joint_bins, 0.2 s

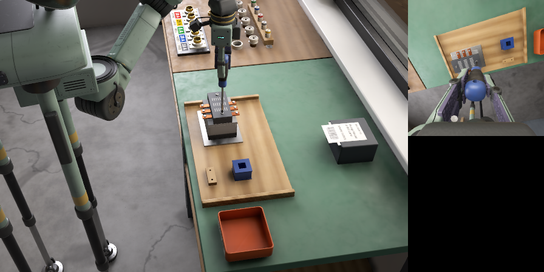R joints -46 117 53 104 52 114 128, 568 -101 271, 0 0 -100, -41 -91 0, 31. Torso joints 601. Base. Camera 219 -1094 1012, 20 69 -69, 96 -30 -1

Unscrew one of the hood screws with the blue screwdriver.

116 143 137 129 118 112 73 46 128 128 128 128
